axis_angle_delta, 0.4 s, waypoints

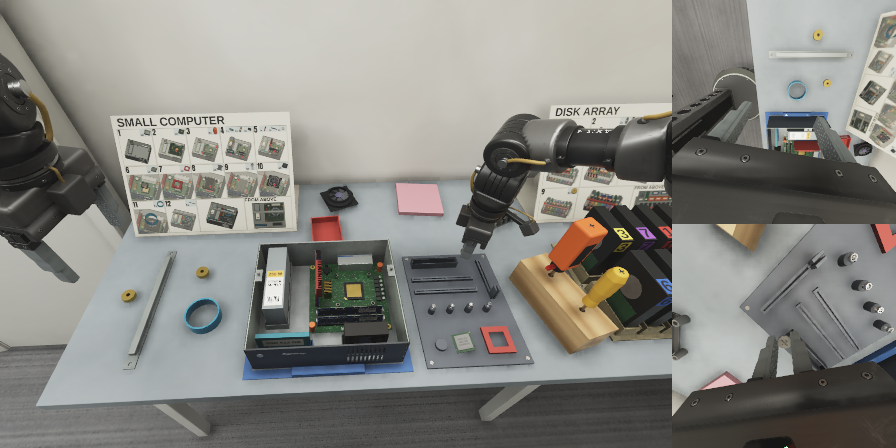R 586 -330 58, 1 0 -100, -87 49 0, 19. L 430 310 307, 0 0 -100, 97 -23 0, 87. Base. Head -3 47. Camera 129 -5 651, 68 -3 -73, -5 -100 0

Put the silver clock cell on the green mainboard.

right position: -0.4 14.9 6.8; rotation: -0.02 -0.13 0.99 13.5; gripper: 1.3
left position: 0.1 0.1 -0.1
base: 0.0 0.0 0.0
head: 0.2 0.1
